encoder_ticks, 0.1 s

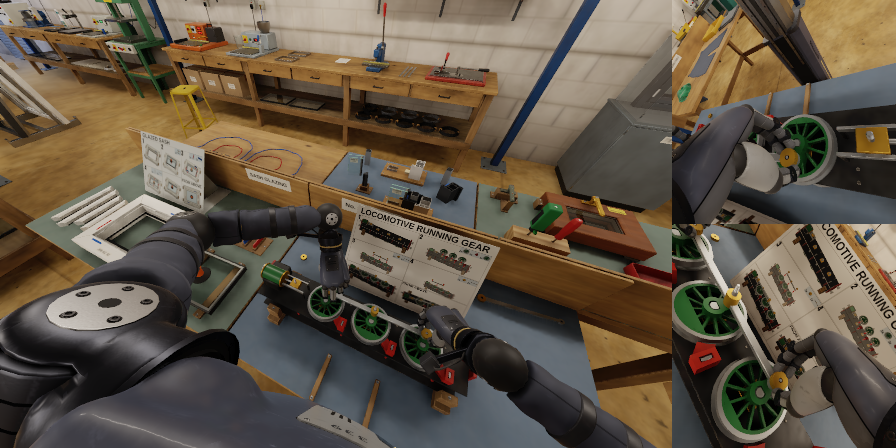R joints 33 48 -73 128 19 -62 46, 384 -94 159, 0 0 -100, 83 56 0, 17, tips 12 31 124, 24 62 125, 6 63 125, -10 43 56, -22 42 51. L joints 48 46 -70 98 97 -89 -101, 376 187 159, 1 0 -100, 83 55 1, 20, tips 16 -28 125, 24 -62 125, 6 -63 125, -10 -40 65, -21 -39 59. Torso joints 901. Base. Camera 121 35 771, 60 30 -74, 45 -89 0
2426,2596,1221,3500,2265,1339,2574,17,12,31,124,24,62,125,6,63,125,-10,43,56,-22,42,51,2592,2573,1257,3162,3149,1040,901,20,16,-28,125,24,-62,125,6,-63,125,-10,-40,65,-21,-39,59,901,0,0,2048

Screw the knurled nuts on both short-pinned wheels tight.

2341,2494,1269,3512,2095,1097,2805,3,18,41,121,22,57,124,6,59,123,-10,44,56,-21,41,51,2645,2503,1196,3127,3109,906,713,16,17,-31,124,24,-61,125,6,-63,126,-10,-40,66,-21,-39,59,901,0,0,2048
